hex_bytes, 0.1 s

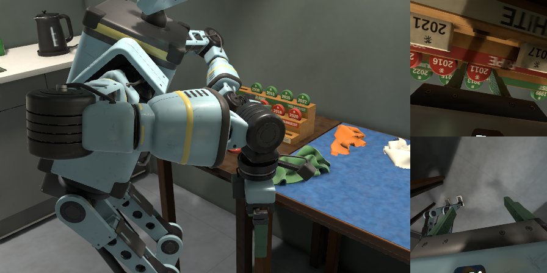R 77 485 632, 0 100 0, 0 0 -100, 110. L 204 588 1549, 67 32 67, -71 0 71, 53. Base. Camera 1442, -2 42 91, 100 4 0

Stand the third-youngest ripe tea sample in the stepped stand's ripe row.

800800800800800800000803801802800800800621800800800
